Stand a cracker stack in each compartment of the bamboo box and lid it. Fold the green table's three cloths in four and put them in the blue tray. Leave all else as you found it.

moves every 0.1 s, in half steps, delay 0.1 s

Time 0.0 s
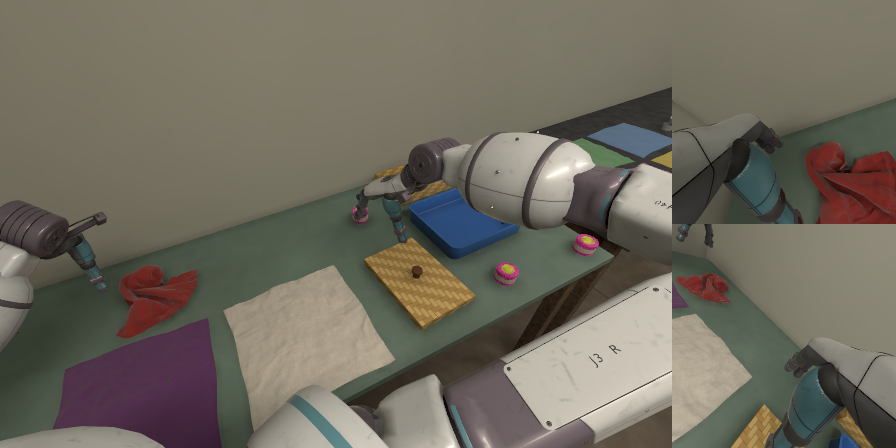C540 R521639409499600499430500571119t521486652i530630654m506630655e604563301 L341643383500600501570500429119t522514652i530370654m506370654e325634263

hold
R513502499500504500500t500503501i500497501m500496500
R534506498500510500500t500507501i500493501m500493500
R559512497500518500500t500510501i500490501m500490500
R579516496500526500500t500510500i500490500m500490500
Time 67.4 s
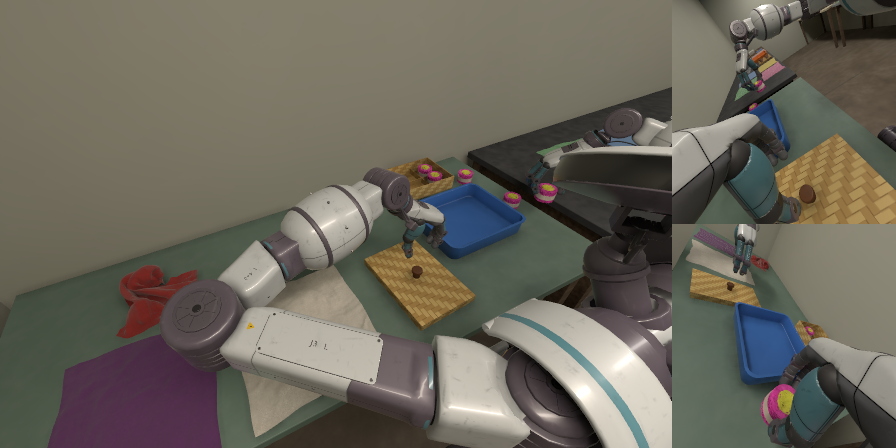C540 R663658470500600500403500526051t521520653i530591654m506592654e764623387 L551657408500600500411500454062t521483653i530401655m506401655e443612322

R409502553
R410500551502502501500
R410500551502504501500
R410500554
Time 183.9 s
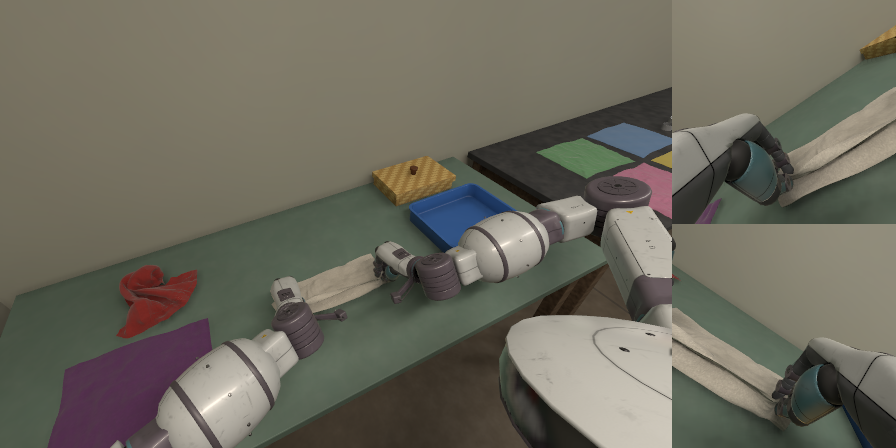C540 R524683406485594531460466585000t521548654i533562655m506562655e654622398 L460681380485594531540534415000t522450652i531433655m506437652e408629247

hold
hold
R500494504 L498492503
R496486509498500499500 L496486507498500499500
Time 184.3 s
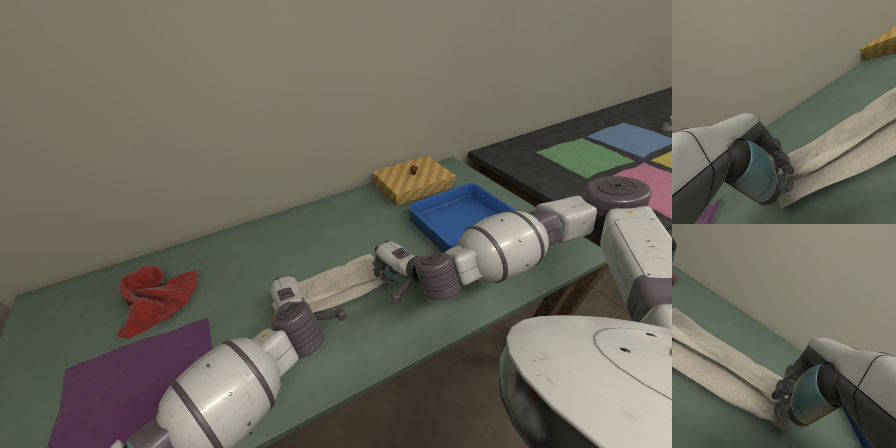C540 R524683406485594531460466585000t521548654i533562655m506562655e653622398 L460681380485594531540534415000t522450652i531433655m506437652e408629247

R493478515497500498500e496478502 L495476511497500498500
R492472516494500498500 L494472513497500498500
R491470518 L493468515497500498500e501474513
R493470519497500498500 L492468516497500498500e501472513
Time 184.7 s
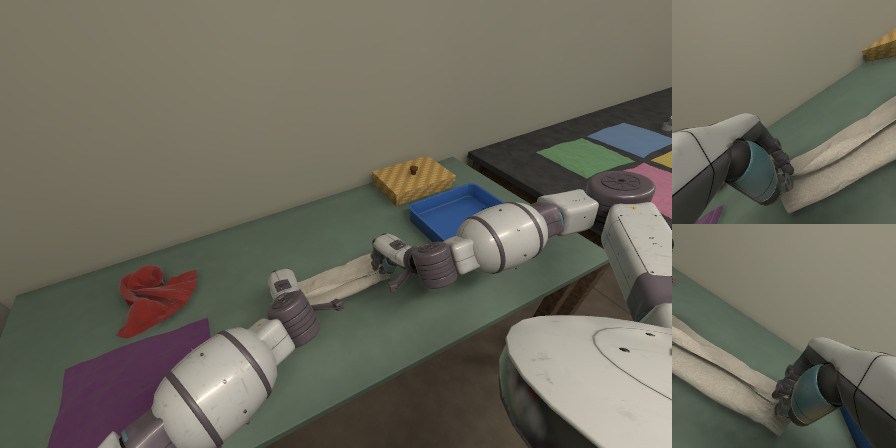C540 R522678409486595528459468586000t521548654i533562655m506562655e653618398 L458676382486595529540532414000t522450652i531433655m506437652e408626249

R491470521497500498500 L494468517497500498500
R490468520497500498500 L493470515494500498500
R490470520497500498500 L493470515
R490472520496500500500 L492470516497500498500
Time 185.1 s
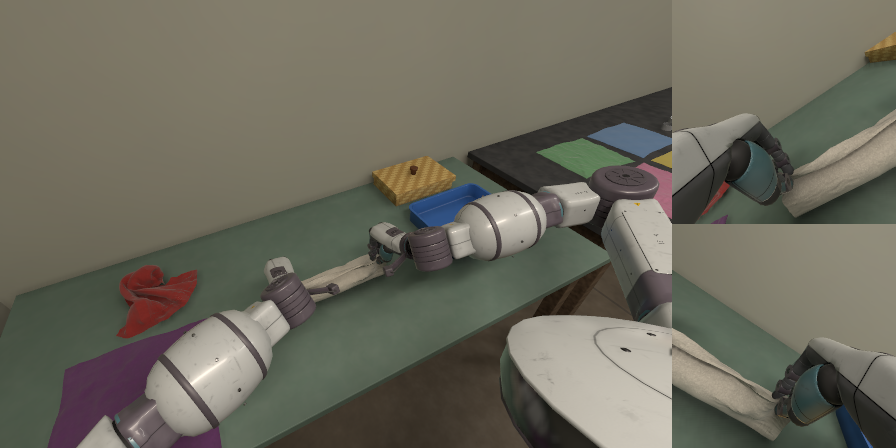C540 R521671413488596526459471586000t521548654i533562655m506562655e652615398 L457670385488596525541528413000t522450652i531433655m506437652e409621251

R490470520494500498500 L491470518495500497500
R491470521495500497500 L490470520495500497500
R490472522495500497500 L491470521495500497500e506474520
R489474524494500498500 L491472521494500498500
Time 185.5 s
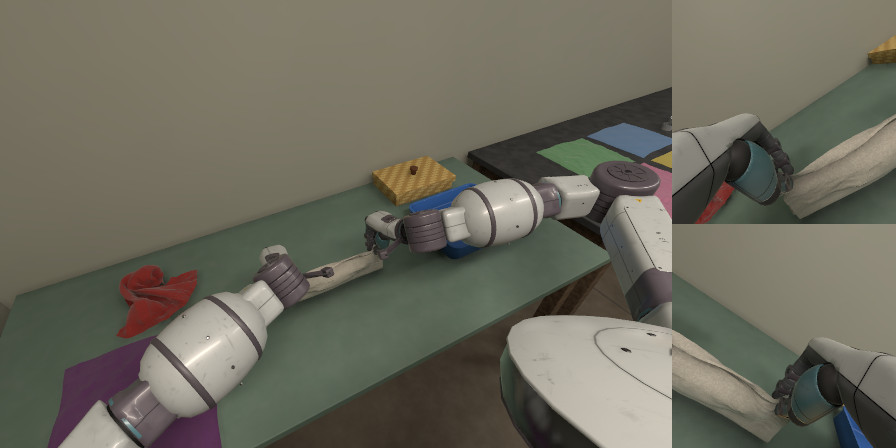C540 R519666417489597522458475587000t521548654i533562655m506562655e651612399 L455664389490597522541525412000t522450652i531433655m506437652e409618254

R489472524494500498500e487476501 L490472522494500498500
R489474524495500497500e489478502 L488474523493500496500
R489472524493500496500 L488474523493500496500
R489476524492500497500 L488478523493500496500
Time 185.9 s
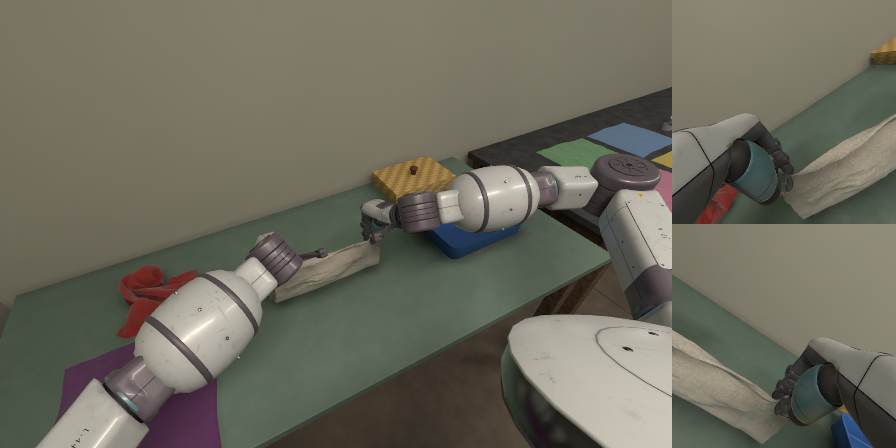C540 R516660422491598518458480588000t521548654i533562655m506562655e649608399 L453658394492598517542519411000t522450652i531433655m506437652e410612258

R487476527492500497500 L488478526494500498500
R487478527495500497500 L487480527494500498500
R486480529495500497500 L486484529495500497500
R485486531494500498500 L485488531495500497500
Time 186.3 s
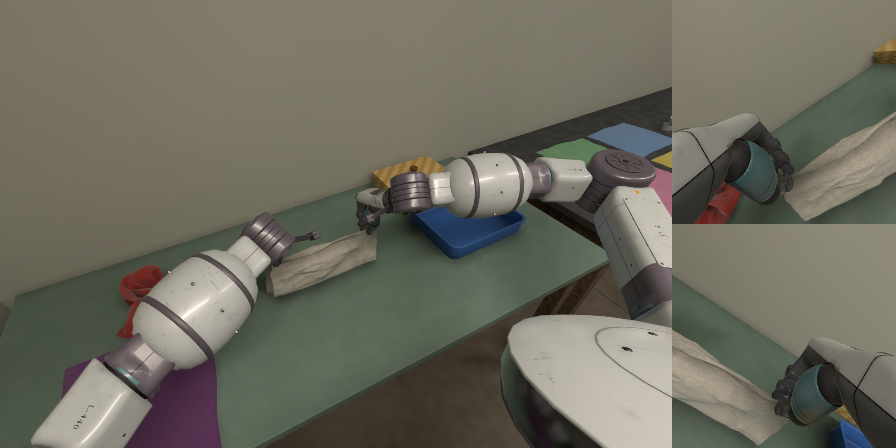C540 R514655428494599513458486589000t521548654i533562655m506562655e646606400 L451654399494599512542514410000t522450652i531433655m506437652e412609263

R487492532494500498500 L486492529494500498500
R488496530495500497500e482490503 L487494527e510488525
R490496522 L490496522498500499500
R491496513498500499500 L491496513498500499500
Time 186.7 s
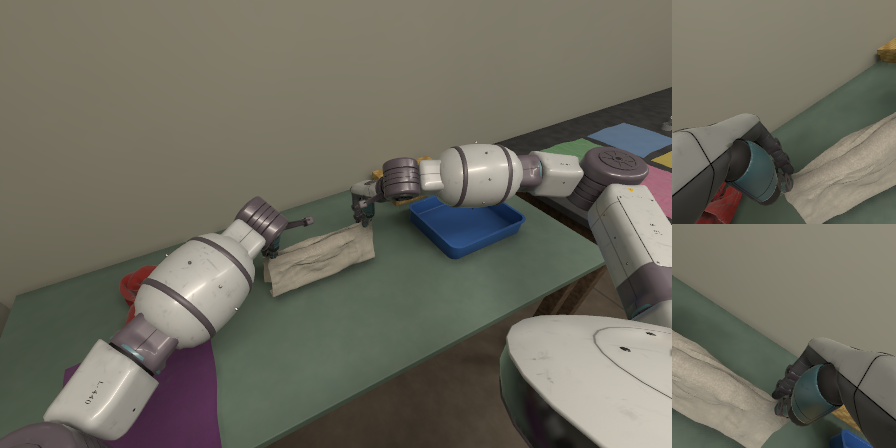C540 R511654434496600509457491590000t521548654i533563655m506562655e642605401 L448652405495600509542510410000t522450652i531433655m506437652e414608269

R496496507 L496496507
hold
R502500501
hold
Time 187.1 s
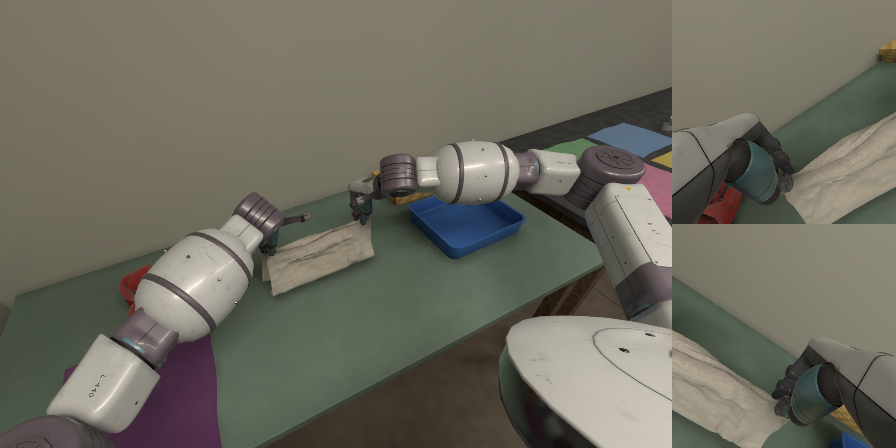C540 R510653435496600508457491590000t521548654i533563655m506562655e640604401 L447652406496600508542509410000t522450652i531433655m506437652e415607271

hold
hold
hold
hold
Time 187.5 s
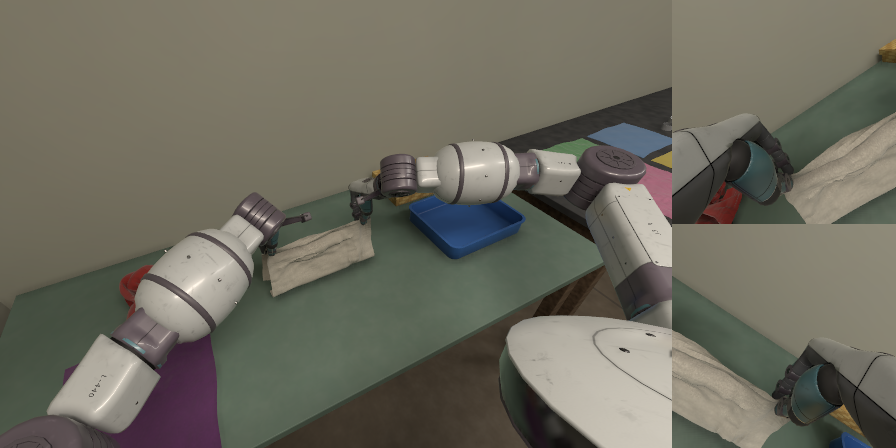C540 R510653435496600508457491590000t521548654i533563655m506562655e641604401 L447652406496600508542509410000t522450652i531433655m506437652e415607271

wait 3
R500502500 L500502500
R501508498 L500508500
R502514497 L501516498
R504522493503500502500 L503522495502500501500
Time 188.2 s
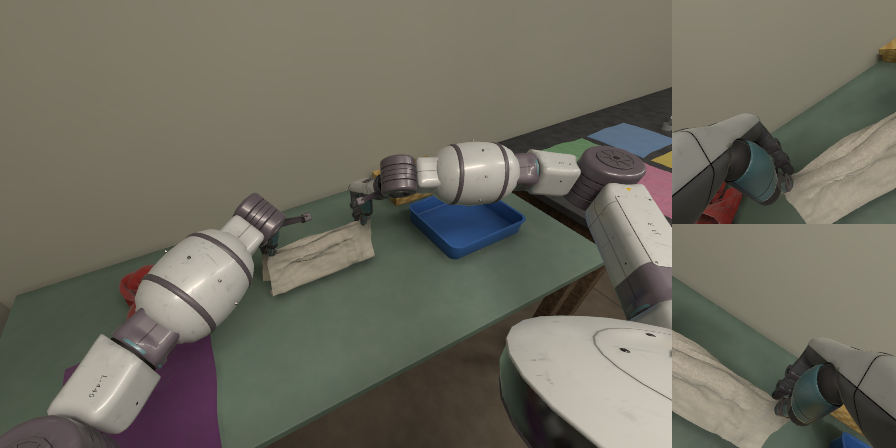C540 R510654435496600508457491590000t521548654i533563655m506562655e641604401 L447652406496600508542509410000t522450652i531433655m506437652e415608270

R506526487 L504526491505500503500
R509526479505500503500 L506526483506500502500
R510520478505500503500 L510524478506500502500
R512520474506500502500e514504497 L512520474505500503500e492506478
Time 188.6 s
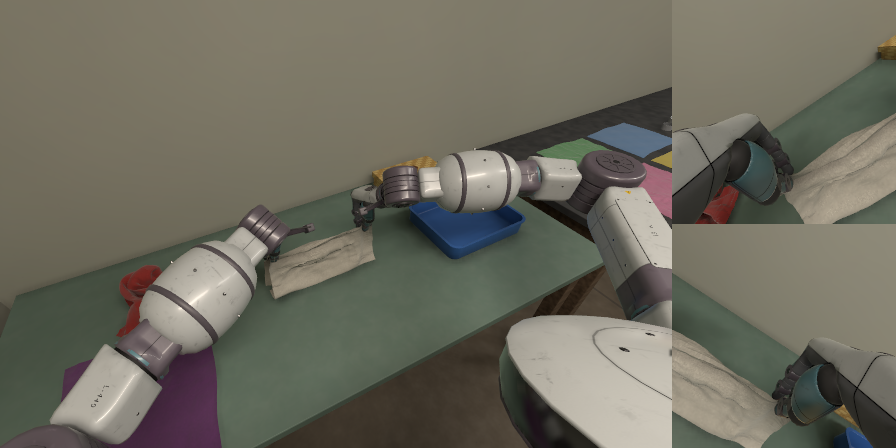C540 R512659433495599511457488590000t521548654i533563655m506562655e643607401 L448657404495599511542512410000t522450652i531433655m506437652e414611268

R512520474506500502500 L512518474505500503500
R512520474505500503500 L512518474506500502500
R512522474505500503500 L512522474506500502500
R511520476506500502500 L512522477505500503500
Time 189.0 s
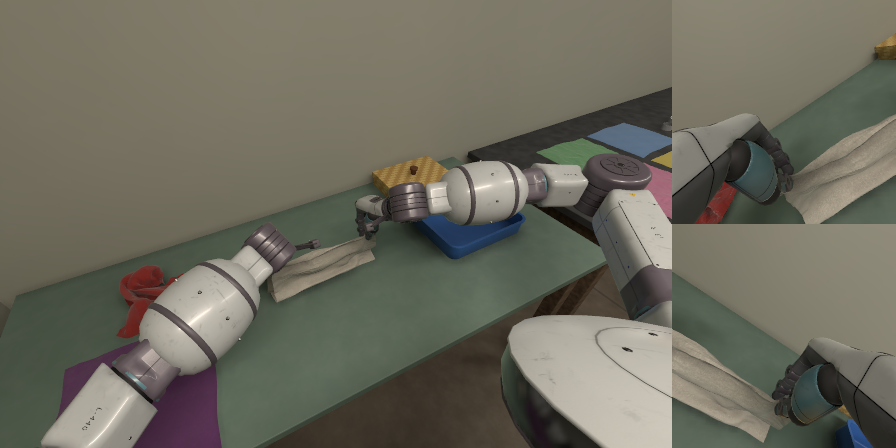C540 R514663427493599515458483589000t521548654i533562655m506562655e646609400 L450661399493599515542517411000t522450652i531433655m506437652e412613263

R512522477506500502500 L510522478505500503500
R512522477505500503500 L511522476505500503500
R511522476505500503500 L511522476505500503500
R510522478506500502500e508508498 L511522476505500503500e494512480
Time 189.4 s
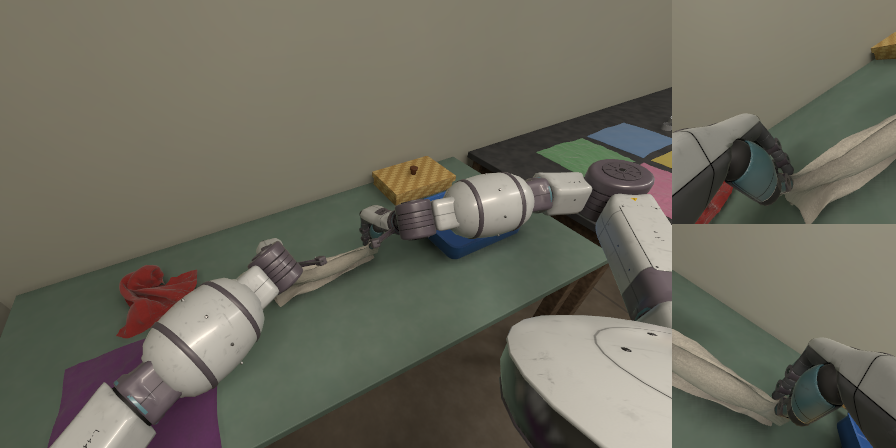C540 R516667423491598519458479588000t521548654i533562655m506562655e649612399 L453666394491598520541522412000t522450652i531433655m506437652e410617259

R511524476506500502500e507508497 L511524479506500502500e495512482
R511524476505500503500e507508497 L511524479506500502500
R511524479505500503500e507512497 L511524476505500503500
R511522479505500503500 L511522476505500503500
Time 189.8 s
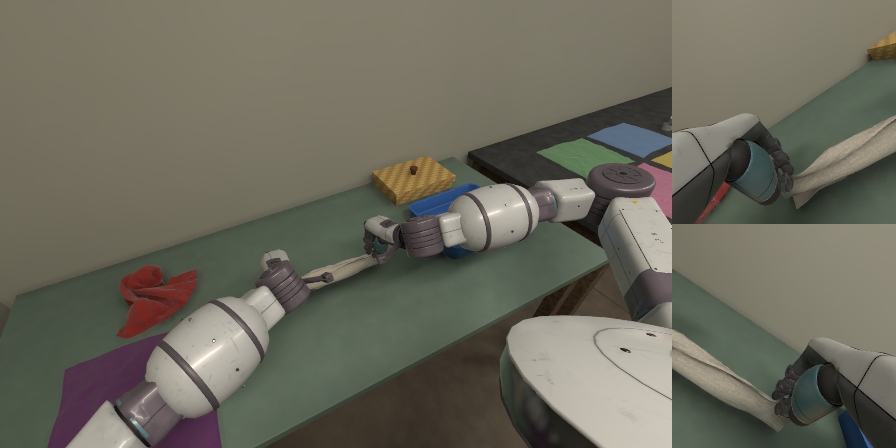C540 R518672418489597524459474587000t521548654i533562655m506562655e651614399 L455671390489596524541526413000t522450652i531433655m506437652e409620255

R511524479506500502500 L511524479505500503500
R510524478506500502500 L510524480
R509526479 L509526479503500502500
R509524479503500502500 L509522479506500502500
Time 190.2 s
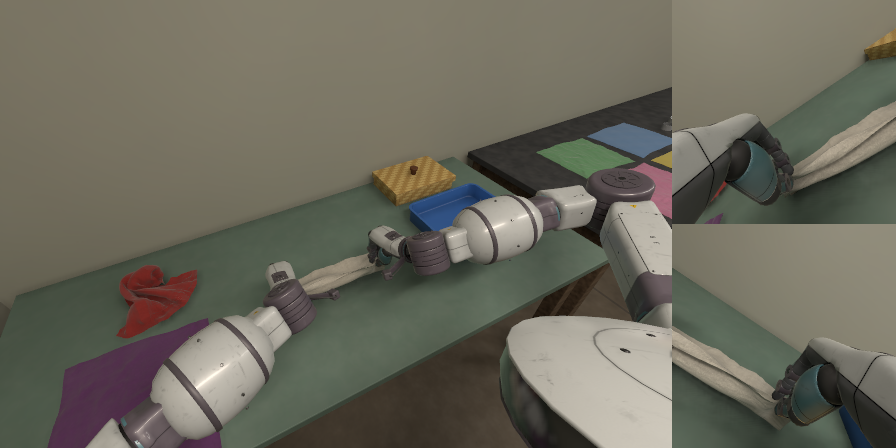C540 R521677413487595528459469586000t521548654i533562655m506562655e652617398 L457676385487595527540530414000t522450652i531433655m506437652e409624251

R507522481503500502500 L509522479
R507516485503500502500 L507516485503500502500e499508490
R505512489 L505512492e499502494
hold
